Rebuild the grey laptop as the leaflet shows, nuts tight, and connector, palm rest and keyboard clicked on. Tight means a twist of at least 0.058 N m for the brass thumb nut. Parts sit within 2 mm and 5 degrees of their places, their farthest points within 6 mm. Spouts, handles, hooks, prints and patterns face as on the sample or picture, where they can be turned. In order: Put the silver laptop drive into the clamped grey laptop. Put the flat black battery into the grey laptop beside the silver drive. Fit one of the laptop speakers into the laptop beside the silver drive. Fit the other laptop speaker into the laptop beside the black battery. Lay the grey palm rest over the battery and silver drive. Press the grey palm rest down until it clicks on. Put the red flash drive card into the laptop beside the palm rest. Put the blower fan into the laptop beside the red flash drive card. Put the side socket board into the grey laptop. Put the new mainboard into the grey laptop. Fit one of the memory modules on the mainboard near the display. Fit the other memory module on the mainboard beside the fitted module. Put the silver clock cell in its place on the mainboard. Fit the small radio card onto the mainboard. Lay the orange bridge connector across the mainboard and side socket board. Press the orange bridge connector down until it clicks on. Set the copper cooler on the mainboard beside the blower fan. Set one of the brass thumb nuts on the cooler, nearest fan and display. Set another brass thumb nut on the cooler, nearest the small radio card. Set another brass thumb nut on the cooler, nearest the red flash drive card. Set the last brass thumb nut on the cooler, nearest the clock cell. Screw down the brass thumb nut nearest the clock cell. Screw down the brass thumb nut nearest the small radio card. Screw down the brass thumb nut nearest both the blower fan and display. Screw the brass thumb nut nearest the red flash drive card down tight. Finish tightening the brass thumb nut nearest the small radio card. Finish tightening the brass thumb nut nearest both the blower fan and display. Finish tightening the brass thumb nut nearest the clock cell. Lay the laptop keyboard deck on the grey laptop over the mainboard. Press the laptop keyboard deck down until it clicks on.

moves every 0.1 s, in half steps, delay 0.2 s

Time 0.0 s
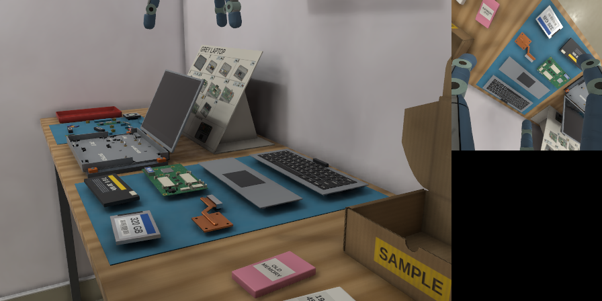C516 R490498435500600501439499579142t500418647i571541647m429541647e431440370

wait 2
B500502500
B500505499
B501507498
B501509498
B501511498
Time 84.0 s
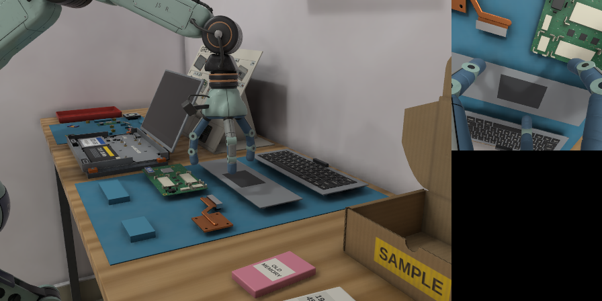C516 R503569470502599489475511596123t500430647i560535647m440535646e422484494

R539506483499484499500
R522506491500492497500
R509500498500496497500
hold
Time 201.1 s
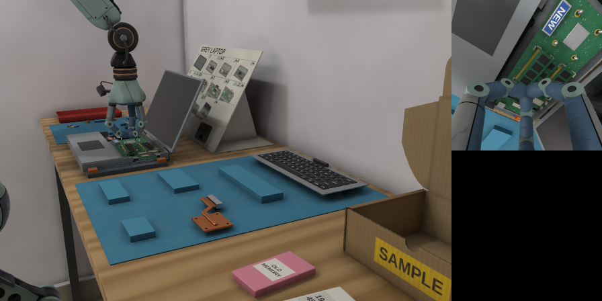C516 R436571533500600500588500548000t500492634i507504635m493503635e377446517

R499502501
R500504503t500503498
R500504503
R499502501
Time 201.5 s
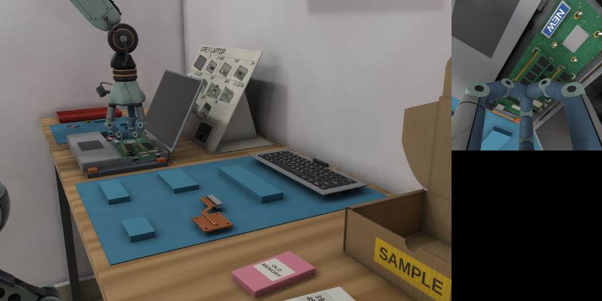C516 R436572534500600500588500548000t500492633i507503635m494503634e378446517

R497502503
R498504504
hold
R499504501
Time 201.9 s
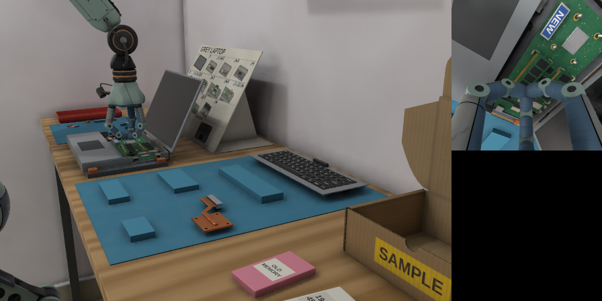C516 R436572534500600500588500548000t500492633i507503635m494503634e378446517

R497504503
hold
R500502503
R498504504
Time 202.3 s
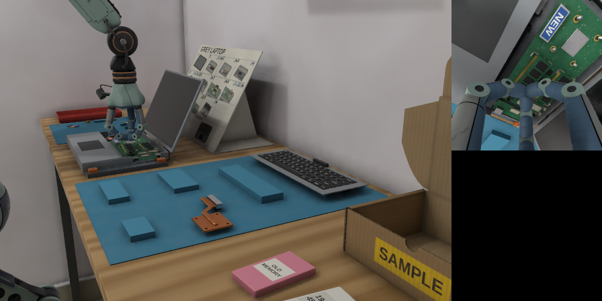C516 R435573535500600500588500548000t500492633i507503635m494503634e378446518

hold
R499504501
R499504501t500502498
R497504503
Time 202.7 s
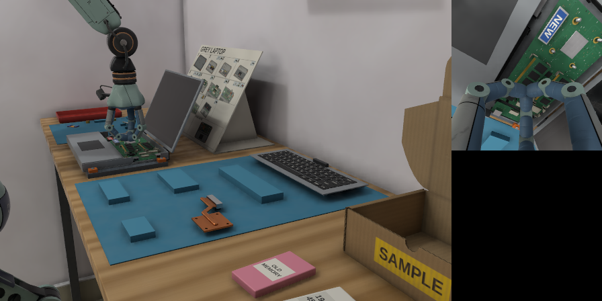C516 R435574535500600500588500548000t500492633i507503635m494503634e379446518

hold
R499504501
R500504503
R498504504m505498496
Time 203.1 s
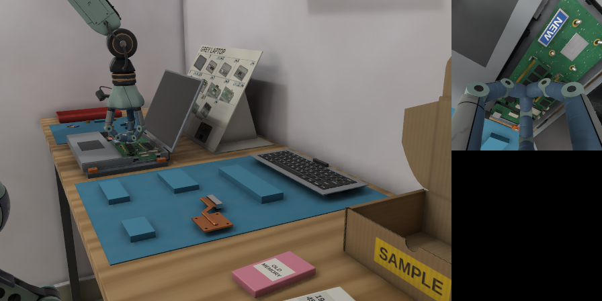C516 R435574536500600500588500548000t500491633i506503635m494503634e379447518

hold
R499502501
R499504501
R497504503i495497496
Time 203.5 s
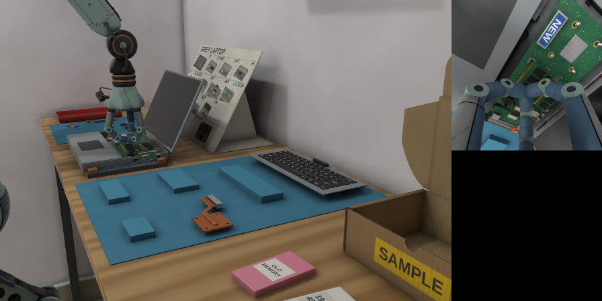C516 R435575536500600500588500548000t500491633i506503634m494503634e379447519

R497504503501500499500
R500504503
R500502503
R500502503i496498496
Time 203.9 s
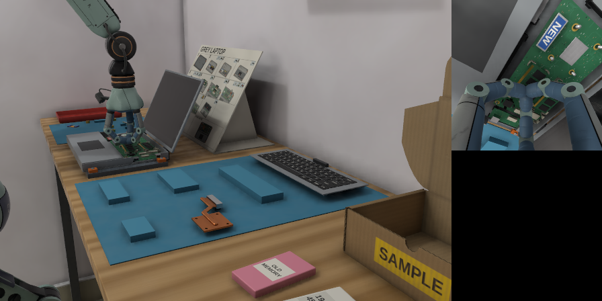C516 R434576537500600500588499548000t500491633i506503634m494503634e380447519

R497504503m504498497
hold
R500502503
R500504503
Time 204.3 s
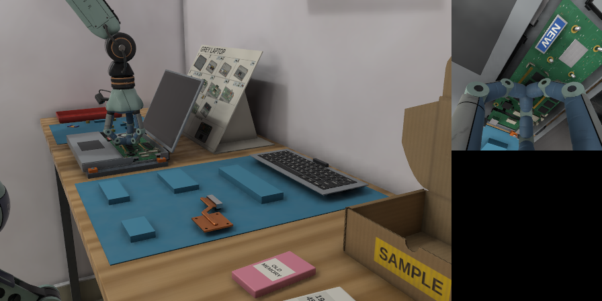C516 R434577537500600501588499548000t500491633i507503634m494503633e380447519

R498504504
Rm503498497
R499502501
R499504501i496497497
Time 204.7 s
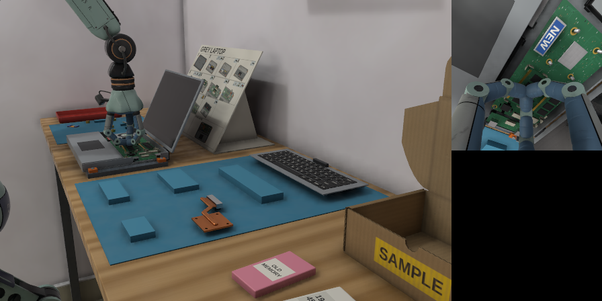C516 R434577538500600501588499548000t500492633i506503634m494503633e380447519

R499504501
R500504503
R500502503
R499502501
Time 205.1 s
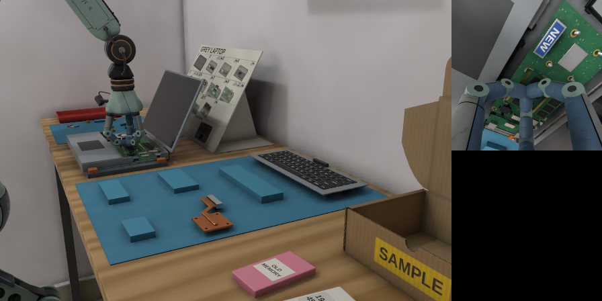C516 R433578538500600501588499548000t500492633i506503634m494503633e381448520

Ri497497497
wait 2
R500502500
R500508500t500502499
R500512500
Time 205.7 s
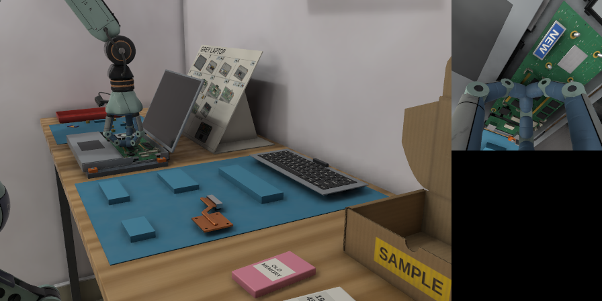C516 R433578539500600501588499548000t500492633i507503634m494503633e381448520

R499514499
R499514499t500501499i497498498m503499498
hold
R497512497
